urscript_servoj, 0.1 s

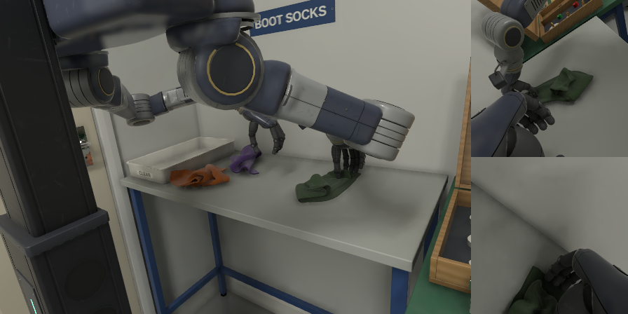R joints 29 65 -84 65 38 -56 47, 656 -153 17, 0 1 -100, 100 -3 0, 48, tips 15 15 124, 21 78 125, 4 79 125, -13 80 121, -28 81 109. L joints 33 70 -79 84 87 -65 -30, 511 35 113, 0 0 -100, -26 96 0, 44, tips 15 -17 125, 21 -76 126, 4 -77 126, -12 -77 122, -27 -79 109. Torso joints 606. Base. Camera -247 -522 384, 71 64 -29, 64 -76 -11
servoj([0.4982, 1.1266, -1.4630, 1.1296, 0.6688, -0.9849, 0.8223]) # right
rq_move(127) # right
set_thumb([0.015, 0.015, 0.124]) # right
set_index([0.021, 0.078, 0.125]) # right
set_middle([0.004, 0.079, 0.125]) # right
set_ring([-0.013, 0.080, 0.121]) # right
set_little([-0.028, 0.081, 0.109]) # right
servoj([0.5732, 1.2290, -1.3798, 1.4581, 1.5138, -1.1370, -0.5262]) # left
rq_move(137) # left
set_thumb([0.015, -0.017, 0.125]) # left
set_index([0.021, -0.076, 0.126]) # left
set_middle([0.004, -0.077, 0.126]) # left
set_ring([-0.012, -0.077, 0.122]) # left
set_little([-0.027, -0.079, 0.109]) # left
set_torso([0.606])
set_base([0.000, 0.000, 0.0000])

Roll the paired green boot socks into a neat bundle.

servoj([0.5007, 1.1215, -1.4667, 1.1323, 0.6621, -0.9826, 0.8268]) # right
rq_move(148) # right
set_thumb([0.015, 0.020, 0.124]) # right
set_index([0.021, 0.074, 0.125]) # right
set_middle([0.004, 0.074, 0.125]) # right
set_ring([-0.013, 0.075, 0.121]) # right
set_little([-0.028, 0.076, 0.109]) # right
servoj([0.5717, 1.2296, -1.3790, 1.4561, 1.5149, -1.1377, -0.5268]) # left
set_index([0.021, -0.077, 0.125]) # left
set_ring([-0.012, -0.076, 0.121]) # left
set_little([-0.027, -0.078, 0.109]) # left
